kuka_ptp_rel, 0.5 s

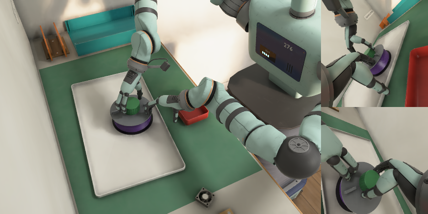R joints 125 67 -122 113 75 -40 80, 562 -173 81, 0 -1 -100, 94 33 0, 64, tips 13 1 105, 17 78 105, 3 78 105. L joints 90 35 -79 111 49 -62 83, 492 -101 50, 19 -19 -96, -65 71 -27, 80, tips 13 7 104, 18 -86 105, 3 -86 105. Torso joints 158. Base. Camera 823 447 761, -35 -59 -72, -85 53 -2

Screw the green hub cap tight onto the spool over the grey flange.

R: PTP_REL {A1 -21.96, A2 4.04, A3 26.50, A4 -14.10, A5 53.81, A6 -7.58, A7 -91.79}
R: GRIP(63.8)
L: PTP_REL {A1 -0.15, A2 -0.09, A3 -0.06, A4 -0.13, A5 -0.15, A6 0.11, A7 -0.05}
L: GRIP(65.2)
SET_torso({t1 0.8})
